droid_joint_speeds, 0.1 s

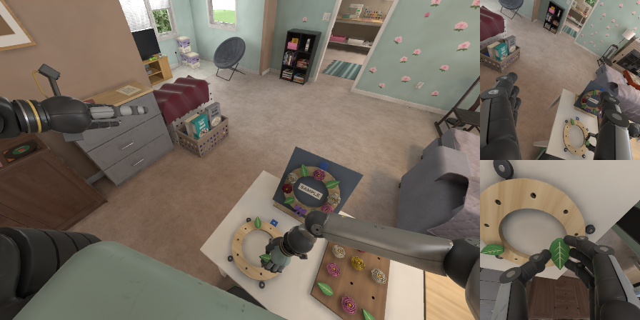R joints 61 29 -105 106 -53 -21 -38, 330 -21 93, -11 28 -95, -97 -26 3, 27, tips 0 -23 144, 23 15 146, 0 22 146, -23 13 147. L joints 107 130 -71 141 -52 15 -146, 396 448 616, 88 -21 -43, -6 -94 34, 126, tips 0 76 145, 23 -74 147, 0 -74 147, -23 -74 147. Torso joints 911. Base. Camera 128 28 861, 64 23 -73, 34 -94 0

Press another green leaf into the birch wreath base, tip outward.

[0.10, -1.07, -0.08, -0.52, -0.52, -0.09, 0.03, 0.90, 0.000, 0.000, 0.000, 0.000, 0.000, 0.000, 0.000, 0.000, 0.000, 0.000, 0.000, 0.000, 0.00, 0.00, 0.01, 0.01, 0.00, 0.00, 0.01, 0.00, 0.000, 0.000, 0.000, 0.000, 0.000, 0.000, 0.000, 0.000, 0.000, 0.000, 0.000, 0.000, 0.000, 0.000, 0.000, 0.00]
